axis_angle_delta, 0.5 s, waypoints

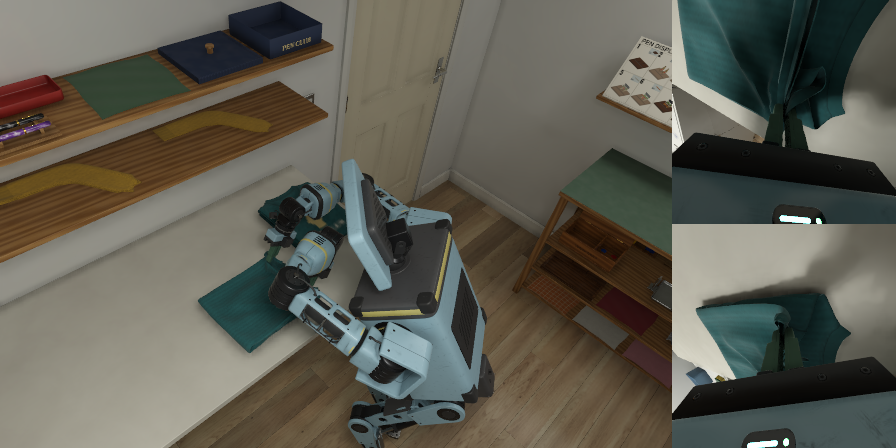R 569 -120 66, 23 41 -88, -41 -78 -47, 4. L 400 -35 67, 23 40 -89, -41 -79 -46, 5. Base. Camera 84 1009 1456, 16 -70 -70, -95 -30 8

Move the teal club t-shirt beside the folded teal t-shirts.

right position: -0.2 -0.9 -1.5; rotation: 0.93 -0.38 0.02 1.4; gripper: 2.7
left position: -0.4 -0.9 -1.6; rotation: 0.89 -0.45 -0.05 1.5; gripper: 2.9
base: 0.0 0.0 0.0
